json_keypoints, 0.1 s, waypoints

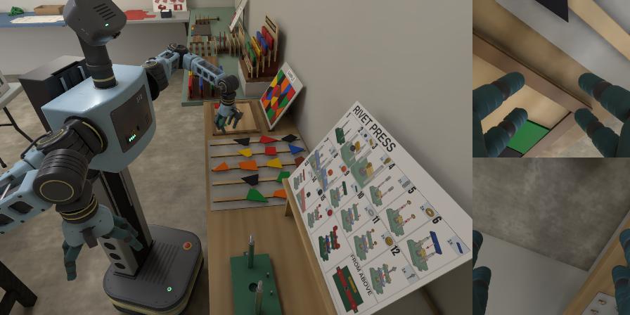R 250 -402 229, -1 0 -100, 73 68 -1, 112, tips 19 -66 131, 19 66 131, -19 66 131, -19 -66 131. L 305 401 48, -8 7 -99, -57 -82 -1, 44, tips 18 30 131, 19 -30 131, -19 -30 131, -19 30 131. Base. Camera 595 -650 747, -18 76 -63, 97 22 0
{"right": {"points": [250.6, -401.9, 348.8, 201.9, -447.2, 229.2, 298.0, -357.1, 228.5], "thumb": [18.6, -65.9, 131.2], "index": [18.6, 65.7, 131.2], "middle": [-18.6, 65.7, 131.2], "ring": [-18.6, -65.7, 131.2]}, "left": {"points": [315.1, 392.1, 167.7, 286.8, 374.4, 48.0, 323.7, 427.3, 48.8], "thumb": [18.3, 30.4, 130.8], "index": [18.6, -30.2, 130.9], "middle": [-18.6, -30.0, 131.1], "ring": [-18.6, 30.1, 131.3]}, "base": [0.0, 0.0, 0.000]}

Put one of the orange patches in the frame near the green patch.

{"right": {"points": [249.9, -402.0, 348.7, 202.0, -447.7, 229.0, 297.3, -356.9, 228.5]}, "left": {"points": [342.2, 282.1, 167.6, 356.8, 252.2, 47.9, 348.3, 316.0, 48.2], "thumb": [18.3, 30.1, 130.8], "index": [18.6, -30.6, 131.0], "middle": [-18.6, -29.9, 130.9], "ring": [-18.6, 30.0, 131.1]}, "base": [-0.2, 0.2, 0.000]}
